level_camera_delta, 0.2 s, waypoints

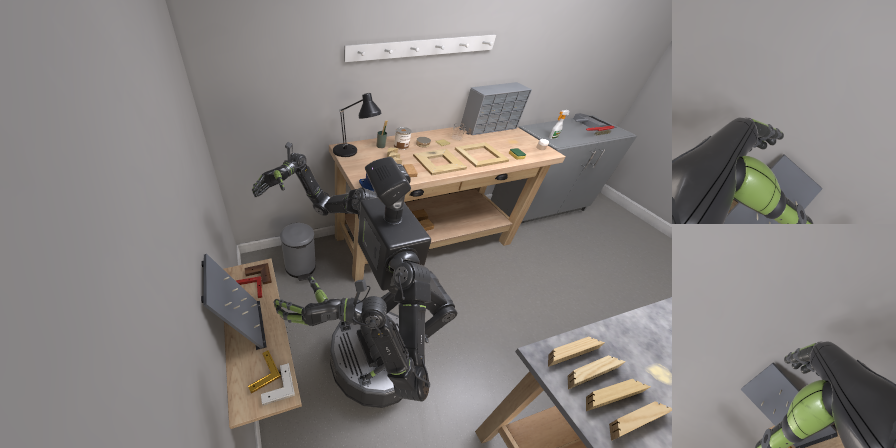R -272 767 1076, 2 11 -99, -100 9 -1, 96, tips 15 -12 123, 21 106 124, 4 106 125, -13 107 122, -28 104 102. L -111 733 543, -70 8 71, 72 0 70, 96, tips 15 12 123, 21 -106 124, 4 -106 125, -13 -107 122, -28 -104 102. Base. Camera 1227, 0 66 75, 100 0 0

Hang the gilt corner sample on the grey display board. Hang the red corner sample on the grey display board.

R500500500 L500500500500500500479i495500500m501560464r502562474l505549500 B500500500
